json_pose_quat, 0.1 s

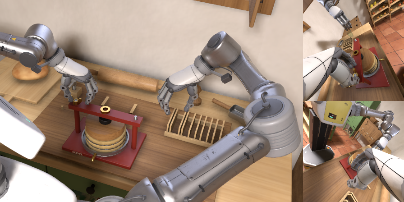R 599 -223 224, 0 0 -100, -46 89 0, 44, tips 14 21 134, 25 81 136, 7 81 135, -11 82 132. L 563 101 181, 0 0 -100, -37 93 0, 37, tips 15 -27 134, 25 -79 136, 7 -80 135, -12 -80 131. Base. Camera -257 -379 929, 75 21 -62, 33 -94 7
{"right": {"position": [0.599, -0.223, 0.224], "rotation": [0.002, -0.238, 0.971, 0.001], "gripper": 0.044, "thumb": [0.014, 0.021, 0.134], "index": [0.025, 0.081, 0.136], "middle": [0.007, 0.081, 0.135], "ring": [-0.011, 0.082, 0.132]}, "left": {"position": [0.563, 0.101, 0.181], "rotation": [0.001, -0.190, 0.982, 0.001], "gripper": 0.037, "thumb": [0.015, -0.027, 0.134], "index": [0.025, -0.079, 0.136], "middle": [0.007, -0.080, 0.135], "ring": [-0.012, -0.080, 0.131]}, "base": [0.000, 0.000, 0.000]}

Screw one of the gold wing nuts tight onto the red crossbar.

{"right": {"position": [0.600, -0.223, 0.223], "thumb": [0.014, 0.020, 0.134]}, "left": {"position": [0.581, 0.105, 0.182], "gripper": 0.044, "thumb": [0.014, -0.020, 0.134]}}
